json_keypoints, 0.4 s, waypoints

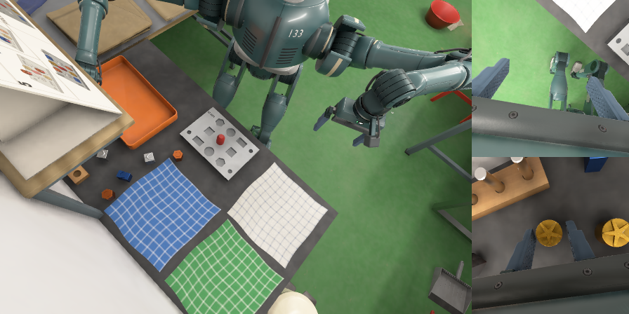R 546 -492 28, 41 -28 -87, -55 -84 0, 44. L 356 270 237, 0 0 -100, 0 -100 0, 110. Base. Camera 769 12 800, -39 2 -92, -33 93 16
{"right": {"points": [496.3, -458.3, 131.8, 563.6, -464.9, 27.7, 528.5, -518.3, 28.0]}, "left": {"points": [356.2, 269.8, 357.2, 356.3, 204.7, 237.2, 356.2, 334.7, 237.2]}, "base": [0.0, 0.0, 0.000]}

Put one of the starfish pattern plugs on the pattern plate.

{"right": {"points": [496.3, -458.9, 132.1, 560.9, -469.1, 28.0, 531.5, -513.9, 27.9]}, "left": {"points": [356.3, 269.8, 357.2, 356.3, 204.7, 237.2, 356.3, 334.7, 237.1]}}
